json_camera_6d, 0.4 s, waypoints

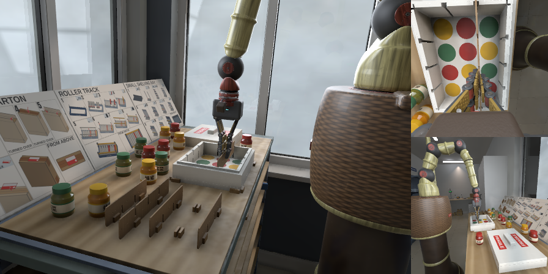R 65 53 994, -5 97 25, 96 12 -27, 2. Base. Camera 395, 6 -97 -26
{"arm": {"position": [0.065, 0.053, 0.994], "rotation": [0.291, -0.229, 0.929, 0.955, 0.118, -0.270], "gripper": 0.002}, "base": [0.000, 0.000, 0.000]}

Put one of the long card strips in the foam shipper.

{"arm": {"position": [0.064, 0.076, 1.000], "rotation": [0.288, -0.231, 0.929, 0.956, 0.119, -0.267], "gripper": 0.000}, "base": [0.000, 0.000, 0.000]}
